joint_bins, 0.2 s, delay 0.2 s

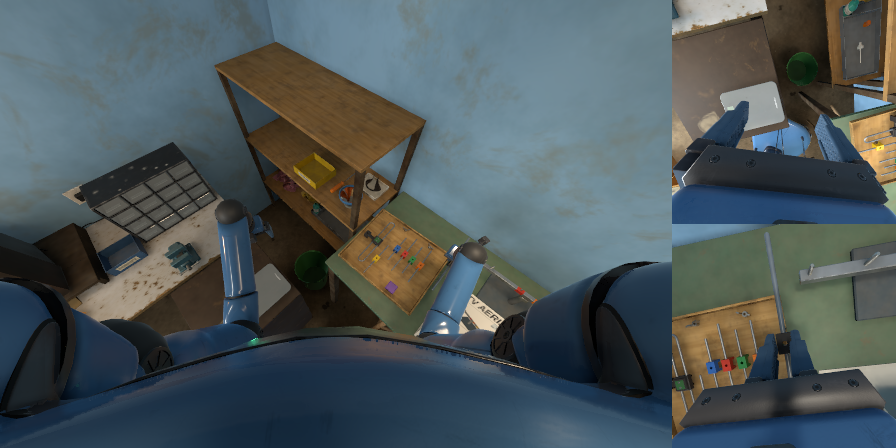R joints 36 -3 97 -3 -72 9, 416 -477 146, 28 -27 -92, -71 -71 -1, 21. L joints 8 4 113 0 -106 -169, 477 273 258, 17 2 -98, 32 -95 3, 94. Torso joints 845. Base. Camera 99 -2 975, 51 -1 -86, -3 -100 0

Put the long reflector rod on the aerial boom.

136 145 117 129 121 123 0 128 128 128 128 128 128 255 128 128 128 128
